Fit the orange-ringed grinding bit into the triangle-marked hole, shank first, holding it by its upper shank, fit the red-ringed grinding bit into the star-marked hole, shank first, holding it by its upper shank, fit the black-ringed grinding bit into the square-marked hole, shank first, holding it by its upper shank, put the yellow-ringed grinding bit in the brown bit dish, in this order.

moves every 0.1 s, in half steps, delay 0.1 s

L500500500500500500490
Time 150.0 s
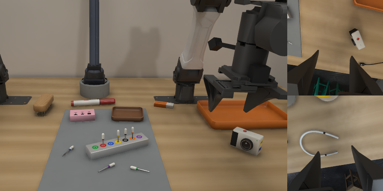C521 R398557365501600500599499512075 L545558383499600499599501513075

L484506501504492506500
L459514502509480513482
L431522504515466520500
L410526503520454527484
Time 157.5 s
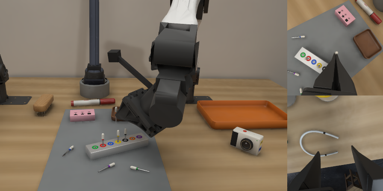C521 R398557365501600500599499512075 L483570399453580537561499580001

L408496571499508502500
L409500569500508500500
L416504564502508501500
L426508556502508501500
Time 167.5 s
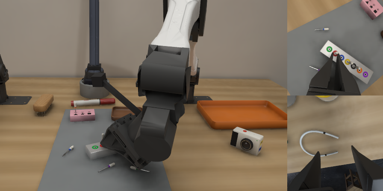C521 R398557365501600500599499512075 L479579380452582533558501581010

hold
L497500501500502500500
hold
L499500502
hold
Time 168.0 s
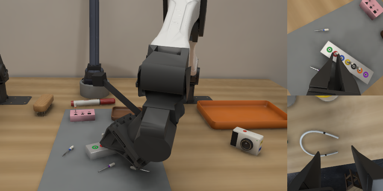C521 R398557365501600500599499512075 L479579380452581533558502581010

hold
hold
L504502502
L505504503501502498500
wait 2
L499502502498500499500
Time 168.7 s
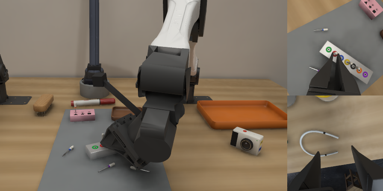C521 R398557365501600500599499512075 L479579381452581534559501581010

hold
L500500500
hold
L501500498
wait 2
L502498501501498498500
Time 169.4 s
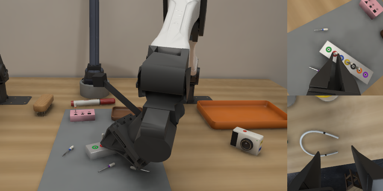C521 R398557365501600500599499512075 L479579381452581533559502581010

L502496501502496496500
L502496501
hold
hold
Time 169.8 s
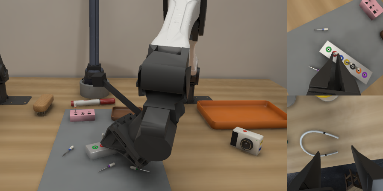C521 R398557365501600500599499512075 L479579381452581533557500582010

L500498500500500500500
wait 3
L499500497
hold
hold
L499500502
hold
hold
L501502503
L501504503
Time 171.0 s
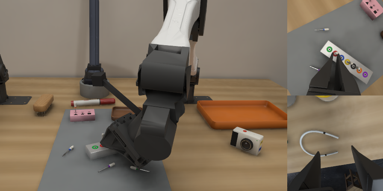C521 R398557365501600500599499512075 L479579380452582533558501582010

L500504504
hold
L500500500
L501498498
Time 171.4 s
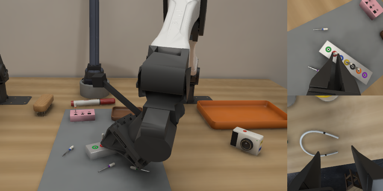C521 R398557365501600500599499512075 L479579381452581533557500582010

hold
hold
hold
L498498499500500500490
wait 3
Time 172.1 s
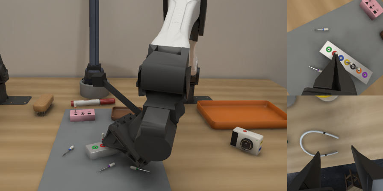C521 R398557365501600500599499512075 L479579381452581533558501582001

hold
hold
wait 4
L500498500502500501500
L500496500504500502500
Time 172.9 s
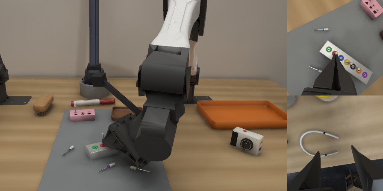C521 R398557365501600500599499512075 L479579381452581533558501582001

L498482504
L494466508502502501500
L483454530499504502500
L470450557499506502500
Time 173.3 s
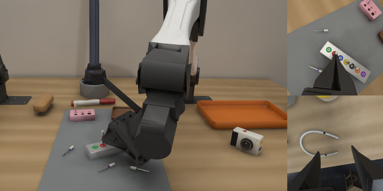C521 R398557365501600500599499512075 L479577381452581534558500582001

L457458584502506501500
L449470600502508501500
L448484608499510502500
L449494606499510502500
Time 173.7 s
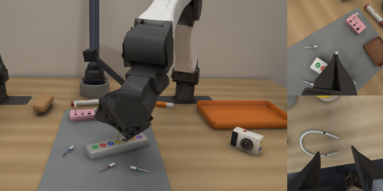C521 R398557365501600500599499512075 L472569395454581536562500579001

L450502603501510503500
L455508594502508501500
L461516577500508500500
L469522560
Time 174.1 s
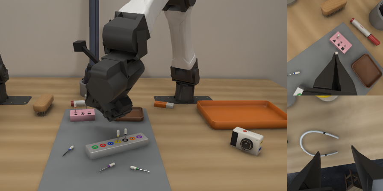C521 R398557365501600500599499512075 L463569414456581539567500574001

L480526537502502501500
L489526519
L495518506
L496508503502500501500
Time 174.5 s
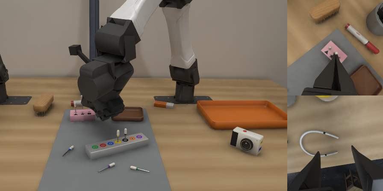C521 R398557365501600500599499512075 L459574422457581540569500573001

hold
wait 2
L499500502
L498502504501502503500
hold
